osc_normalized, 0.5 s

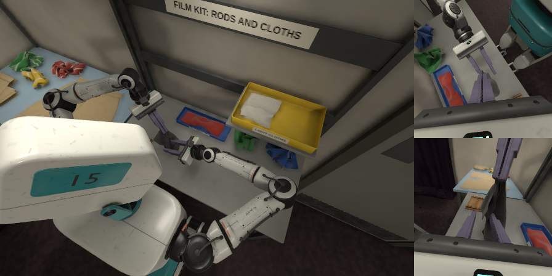R 375 100 149, 0 91 -43, 100 0 -1, 41. L 394 112 263, -10 -40 -91, -92 39 -7, 2. Base. Camera 77 -259 973, 44 22 -87, 43 -90 -1

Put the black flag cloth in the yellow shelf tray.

[0.007, 0.021, -0.011, 0.000, 0.000, 0.000, 0.72, 0.000, 0.000, 0.000, 0.000, 0.000, 0.000, 1.00, 0.000, 0.000, 0.000]
